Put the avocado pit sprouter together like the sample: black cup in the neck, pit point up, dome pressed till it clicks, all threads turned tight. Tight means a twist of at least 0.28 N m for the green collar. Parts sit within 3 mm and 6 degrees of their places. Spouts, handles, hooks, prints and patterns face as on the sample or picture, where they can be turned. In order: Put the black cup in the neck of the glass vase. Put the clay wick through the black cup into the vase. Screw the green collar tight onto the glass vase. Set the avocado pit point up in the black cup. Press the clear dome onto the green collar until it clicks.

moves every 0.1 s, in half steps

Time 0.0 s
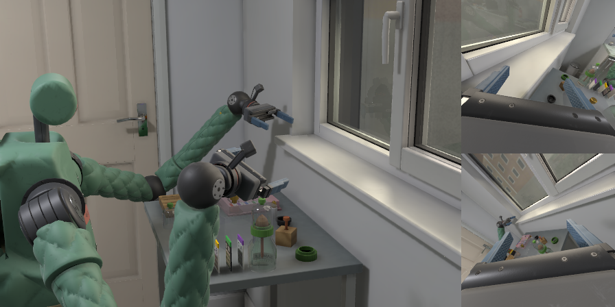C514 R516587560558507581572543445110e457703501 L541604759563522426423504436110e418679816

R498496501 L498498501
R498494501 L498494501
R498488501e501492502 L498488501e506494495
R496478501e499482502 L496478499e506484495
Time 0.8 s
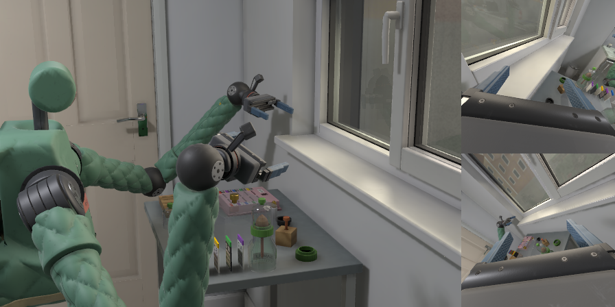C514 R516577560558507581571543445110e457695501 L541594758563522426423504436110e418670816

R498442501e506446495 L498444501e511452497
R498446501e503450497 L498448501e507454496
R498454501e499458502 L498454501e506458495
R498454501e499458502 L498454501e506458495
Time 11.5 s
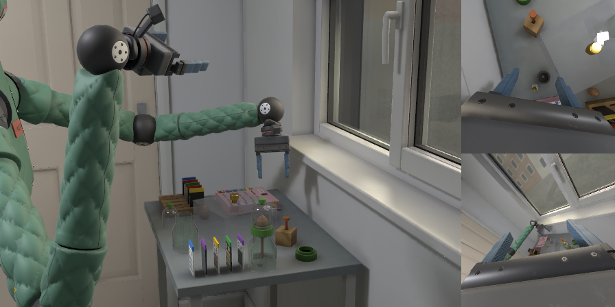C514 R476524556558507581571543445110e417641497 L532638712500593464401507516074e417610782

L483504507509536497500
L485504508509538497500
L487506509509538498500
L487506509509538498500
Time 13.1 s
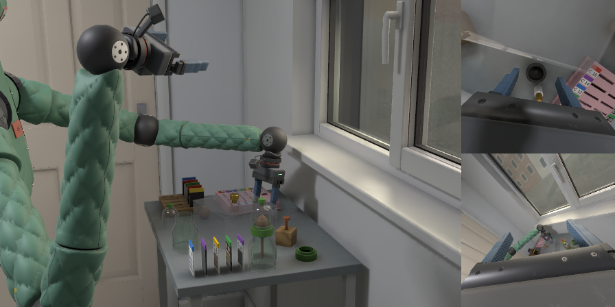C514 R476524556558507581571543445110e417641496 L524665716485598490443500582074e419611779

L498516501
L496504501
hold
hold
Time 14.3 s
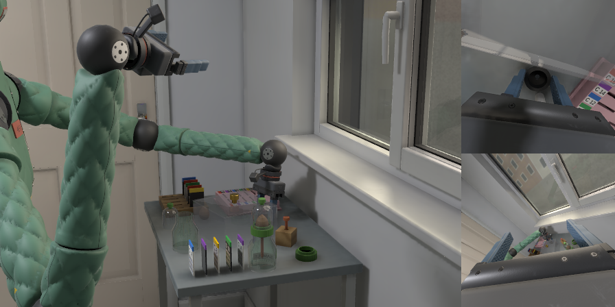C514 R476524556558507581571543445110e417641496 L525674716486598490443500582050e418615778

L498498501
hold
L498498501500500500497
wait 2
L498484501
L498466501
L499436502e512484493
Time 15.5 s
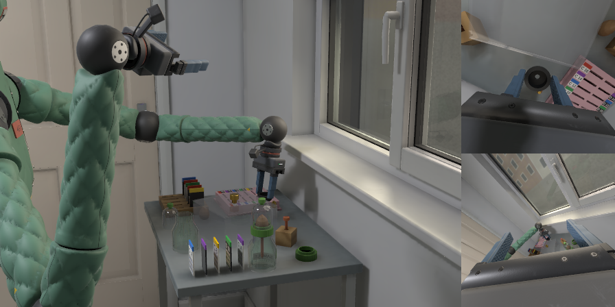C514 R476524556558507581571543445110e417641496 L525652716486599490443500582050e420606781

L495384494e523436501
L494386492e522426503
L491388489e522414504
L488388484e520406504
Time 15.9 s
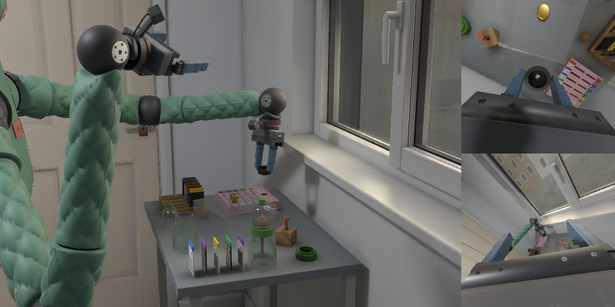C514 R476524556558507581571543445110e417641496 L524629714486598490443500582050e423591784

L485388479e518400501
L479396465e519420491
L472412448e519430485
L461456428e518454480
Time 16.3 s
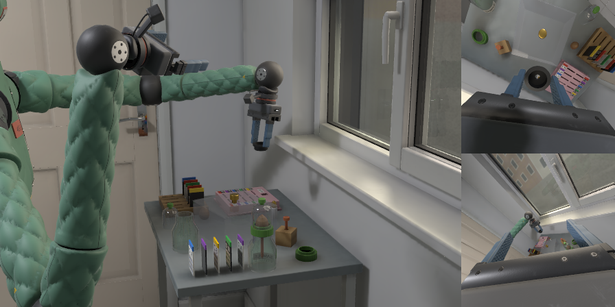C514 R476524556558507581571543445110e417641496 L520609706486598490443500582050e425573785

L454498415e517484478
L445532412
L439540417
L431542423
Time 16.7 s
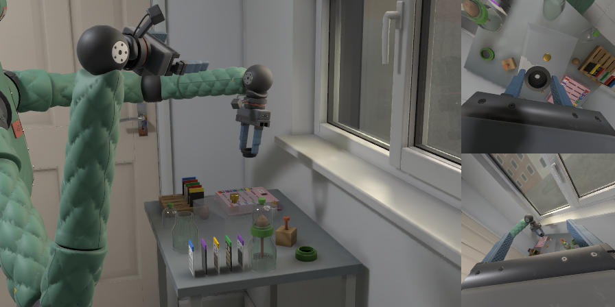C514 R476524556558507581571543445110e417641496 L510612689486599491443500582050e427573782

L425542431
L418542438
L414540445
L408542453
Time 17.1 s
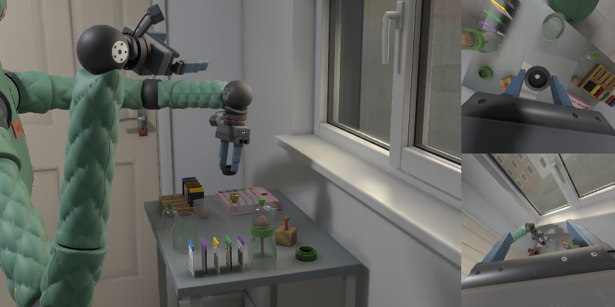C514 R476524556558507581572543445110e417640496 L494622675486599491443500582050e427579782

L405540461
L405542469
L402546473
L415552478
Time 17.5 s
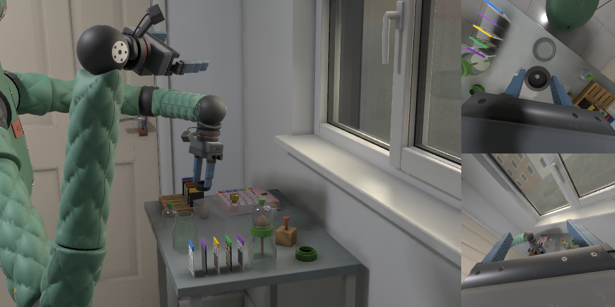C514 R476524556558507581571543445110e417641496 L474631668486599490443500582050e423586785

L429556481
L455550489
L482536497
L496518501
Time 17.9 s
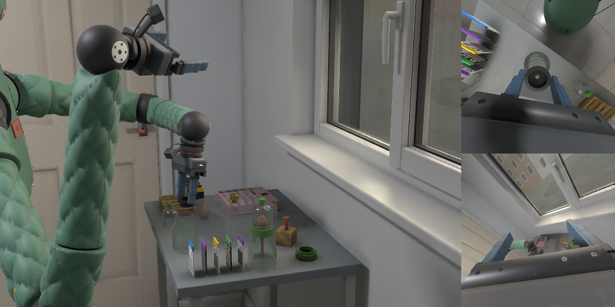C514 R476524556558507581571543445110e417641496 L465641665486598490443500582050e421592786

L498506501
hold
hold
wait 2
L492502498
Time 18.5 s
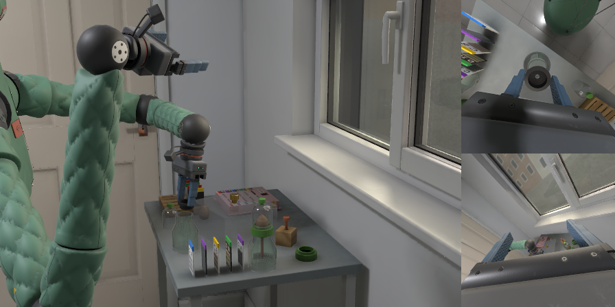C514 R476524556558507581571543445110e417641496 L464642665485598490443500582050e421593786

L486506492
L486512492e504506493
L492514498
L496514501
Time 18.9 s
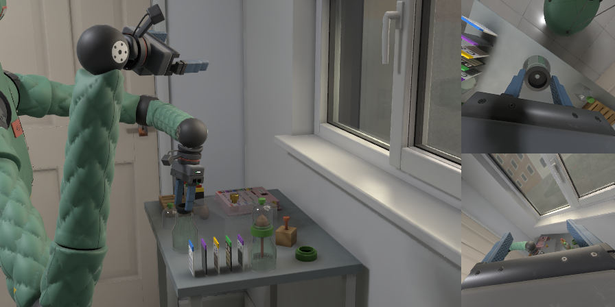C514 R476524556558507581571543445110e417640496 L463646664485598490443500582050e421594785

L498514501
L498512501
L498512501
hold
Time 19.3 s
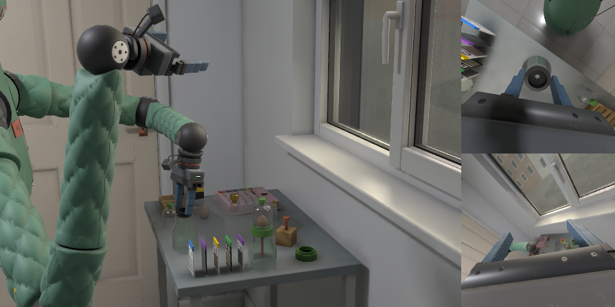C514 R476524556558507581571543445110e417641496 L463649664485598490443500582050e421595785

hold
hold
L498502501
L498506501500500500514
hold
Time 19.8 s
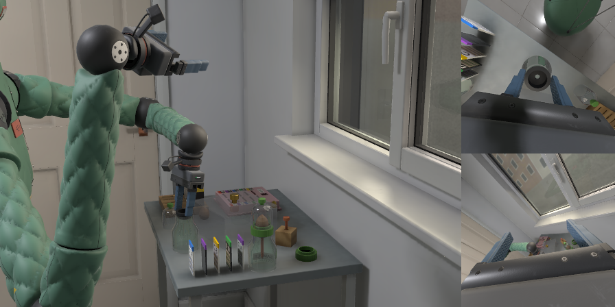C514 R476524556558507581571543445110e417641496 L463650664485598490443500582050e420596785

hold
hold
L498496501
L498484501
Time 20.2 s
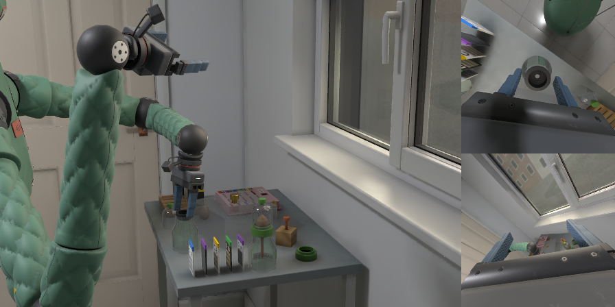C514 R476524556558507581571543445110e417641496 L463650664485598490443500582064e420596785

L502470501
L526460504
L550462509499498498500
L554472508496488499500
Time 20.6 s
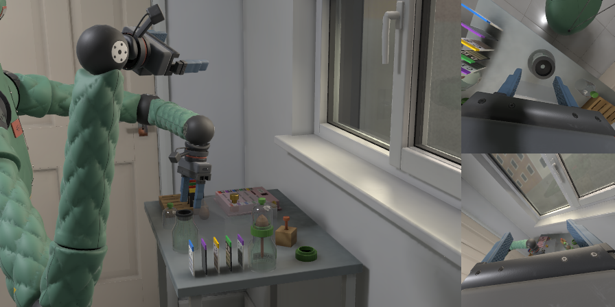C514 R476524556558507581571543445110e417641496 L470643664486598490442501581064e422593784

L543486504492478500497
L534494504489470501500
L532494503489464501500
L535494502487462500500
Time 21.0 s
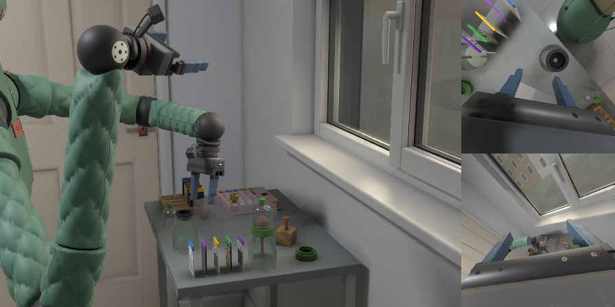C514 R476524556558507581571543445110e417640496 L477642665488597480425505566061e421594785

L537496501487464500496
L541496504487464500500
L543498504487462500500
L546498506487462500500
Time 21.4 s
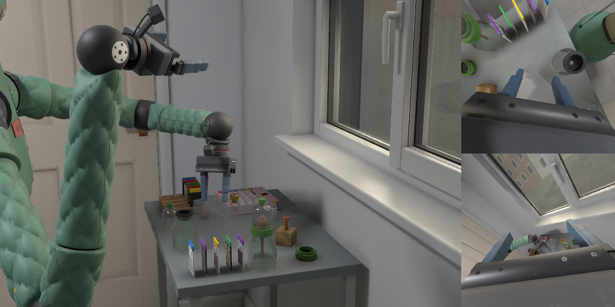C514 R476524556558507581571543445110e417641496 L487641665495595469410509543057e418598787

L547496504487464500497
L549498504489464501500
L551498505489464501500
L555496506487464500500
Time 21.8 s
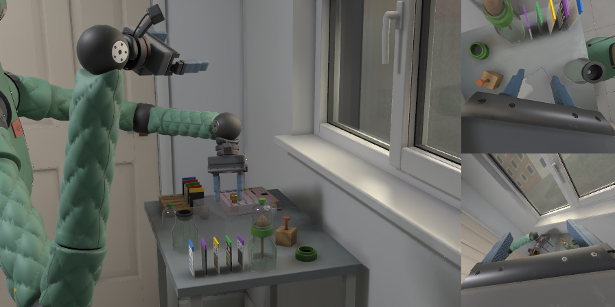C514 R476524556558507581571543445110e417641496 L498641666503592461402510518054e418601786

L557498507487464500497
L557498507487462500500
L553498505487462500500
L552498507487464500500
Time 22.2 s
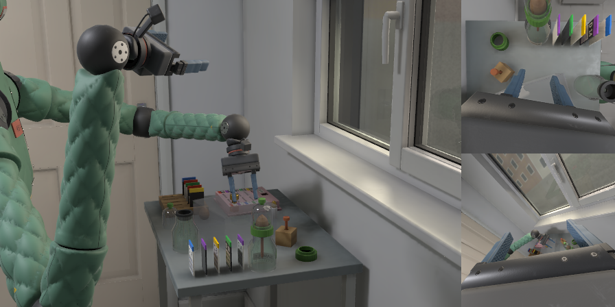C514 R476524556558507581571543445110e417641496 L509642667513588455401510491051e417604785

L550500507487464500497
L548500506489462501500
L544500507489462501500
L544500507488464498500e506510487
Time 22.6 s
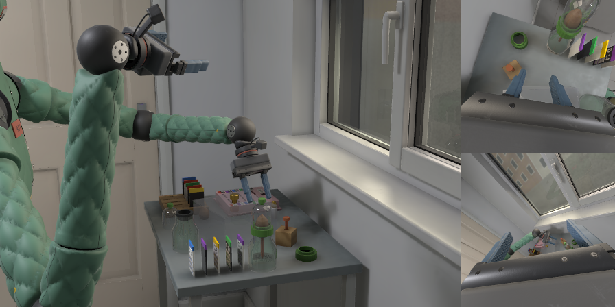C514 R476524556558507581571543445110e417641496 L520642668525585453407507464048e417607784

L540500506488464498497e506512487
L538500507487464500500
L538502507487462500500
L536502507489466501500
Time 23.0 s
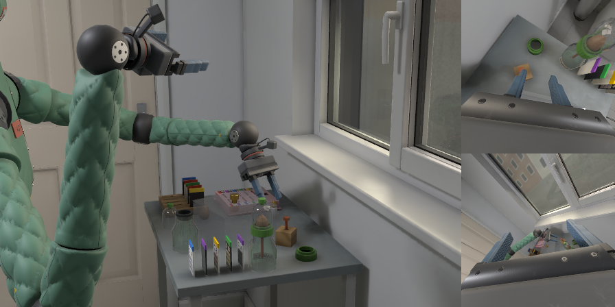C514 R476524556558507581571543445110e417641496 L529643669537581453420502441045e417610783

L536504507492472500500
L550516509494482498500
L557530511498492499500
L538536505
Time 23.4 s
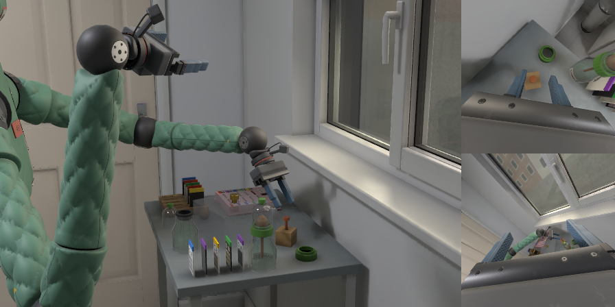C514 R476524556558507581571543445110e417641496 L539648671541579455426500432045e419612778

L516532503
L499518502
hold
hold
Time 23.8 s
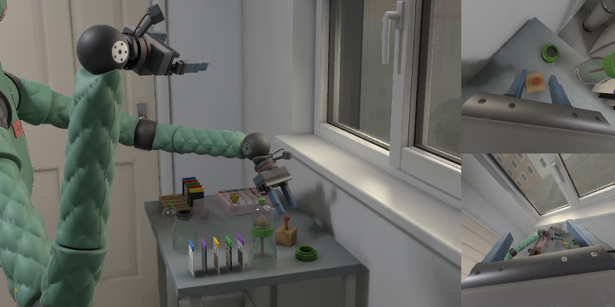C514 R476524556558507581571543445110e417640496 L540652671541579455426500432045e420614777

hold
L498498501
hold
L498498501500500500490
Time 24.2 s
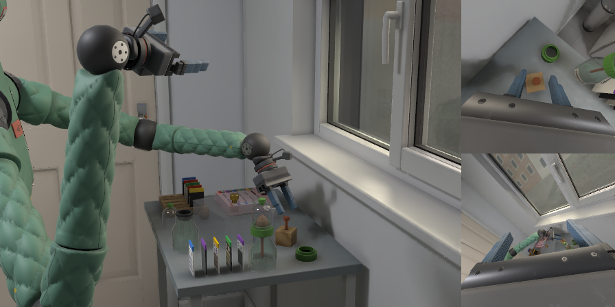C514 R476524556558507581571543445110e417641496 L540652671541579455426500432045e420614777

L496506501
L496514501500500500487
L498520501
L498516501
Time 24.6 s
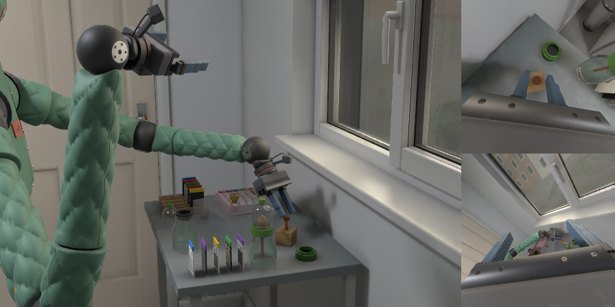C514 R476524556558507581571543445110e417641496 L540656671541580455426500432032e419616776

L498510501
L498500501498500499483
L498498501
L498498501500500500496
hold
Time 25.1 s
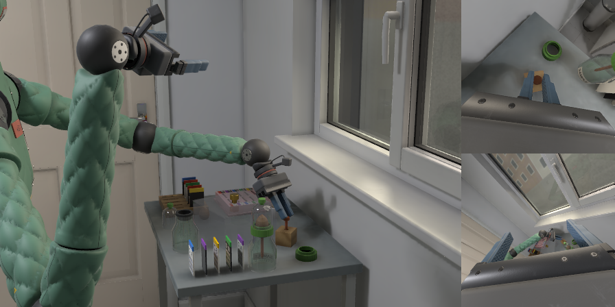C514 R476524556558507581571543445110e417640496 L540657671541579455426500432018e419617776

hold
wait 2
L498484501
L498468501
L498442501
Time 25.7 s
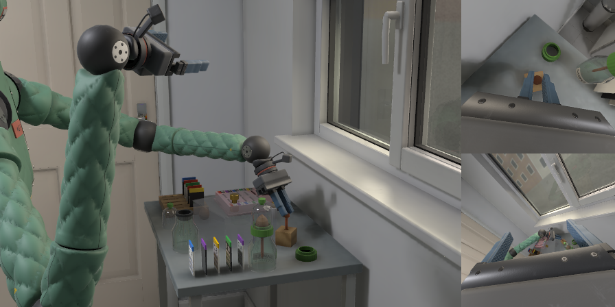C514 R476524556558507581571543445110e417641496 L540653671541579455426500432018e419615776

L496426501
L490420499
L484422499
L467430498
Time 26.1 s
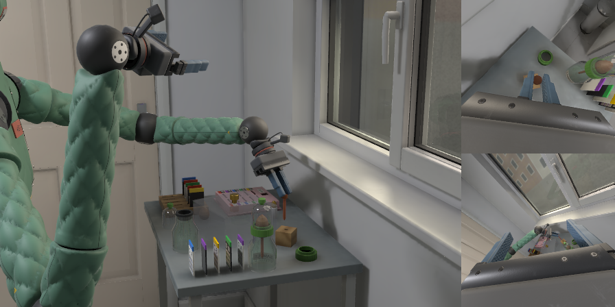C514 R476524556558507581571543445110e417641496 L538638671541579455427500432018e421609778

L453438496
L435444493500496500500
L423450492500492500500
L411460492500488500500
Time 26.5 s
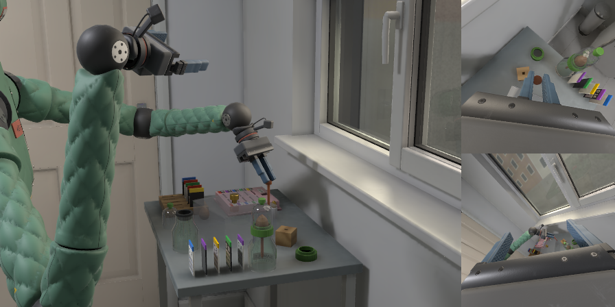C514 R476524556558507581572543445110e417641496 L524627669543579457429500429018e418605785

L399464488500484500500
L391474488500484500500
L391478486500486500500e479502523
L389484487499486502500e479502521
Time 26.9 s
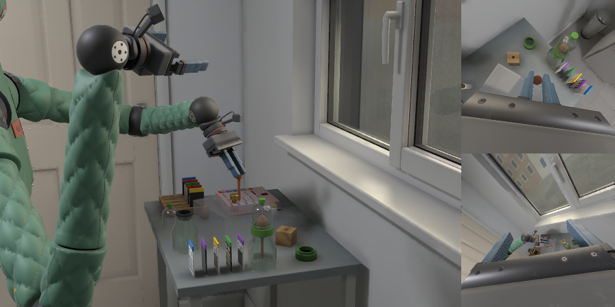C514 R476524556558507581571543445110e417641496 L502622666548579462438501422018e411605791

L391484488499486502500
L391488488500486500500
L391488486500486500500
L389492487500484500500
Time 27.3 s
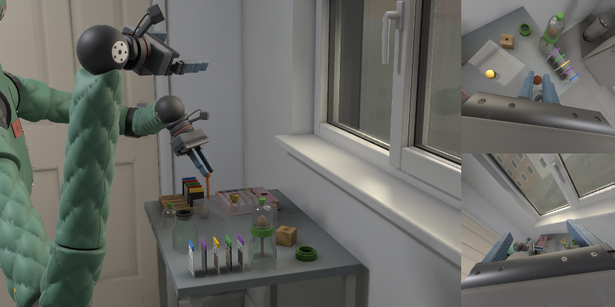C514 R476524556558507581571543445110e417641496 L480620664552579467447500415018e407607795

L391494488500482500500e494514498
L395500489499486502500e494514498
L407506489e494516498
L433516492500498500500
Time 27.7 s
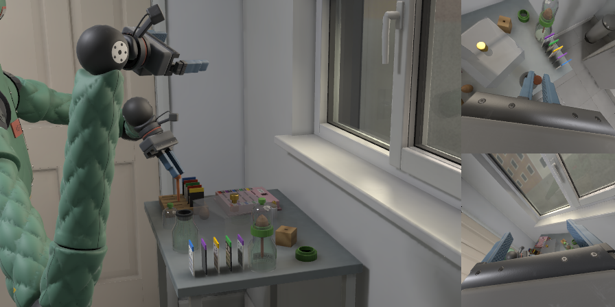C514 R476524556558507581571543445110e417641496 L459620661554579471454500411018e405610795

L463520497
L485514500
L496506501
hold
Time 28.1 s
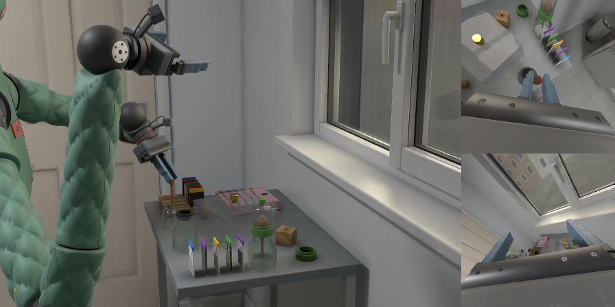C514 R476524556558507581571543445110e417641496 L457623661554579472454500411018e404612795

hold
hold
L509502505
L524512509
L535524515
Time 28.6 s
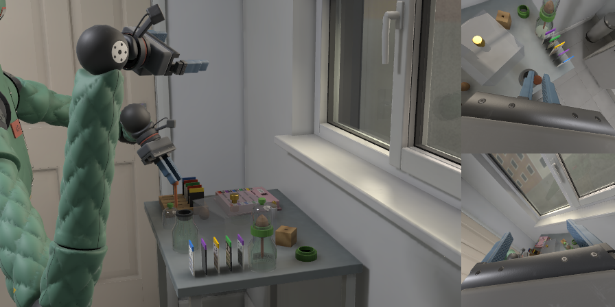C514 R476524556558507581571543445110e417641496 L460625662554579472454500411018e403613796

L537534515500500500500
L524534511
L507528506
L498520501
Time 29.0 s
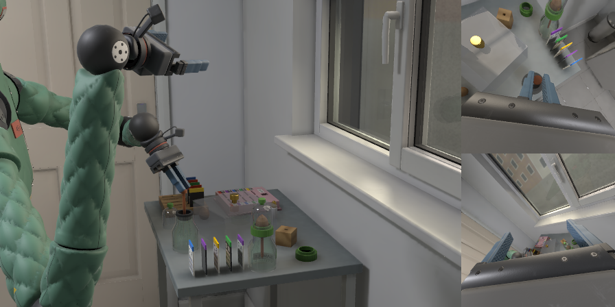C514 R476524556558507581571543445110e417641496 L465632664554579472454500411018e400616797

L496516501
L498508501
hold
hold
hold
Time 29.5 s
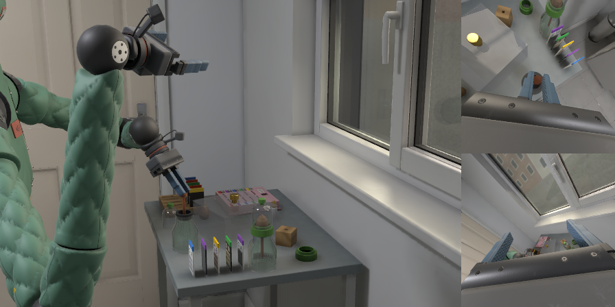C514 R476524556558507581571543445110e417641496 L465634663554579472454500411018e399617797

L498506501e501500498
L498518501e496506499
L498536501e490516499
L496548501
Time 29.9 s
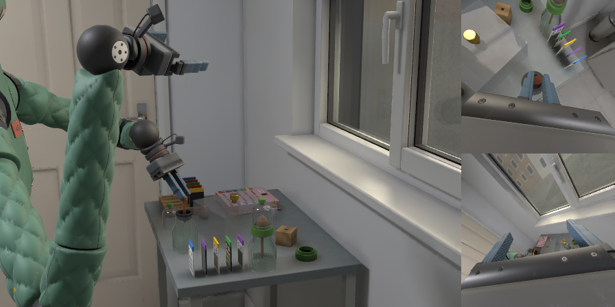C514 R476524556558507581571543445110e417641496 L465638663554579472454500411018e398618797

L498544501
L498536501
L498522501
L496514501500500500512
